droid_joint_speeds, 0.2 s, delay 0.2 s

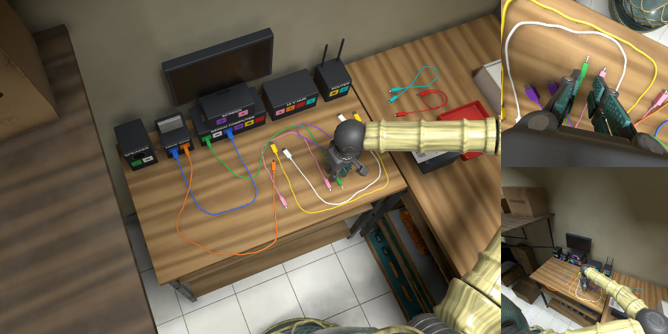R joints 121 59 50 125 -83 -72 -126, 595 -282 54, -1 0 -100, -8 100 0, 23. Torso joints 534. Camera 206 136 1320, 36 -13 -92, -36 -93 -1

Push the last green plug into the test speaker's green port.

[-0.09, -0.02, -0.08, -0.02, -0.11, 0.12, 0.02, 0.84, 0.000]
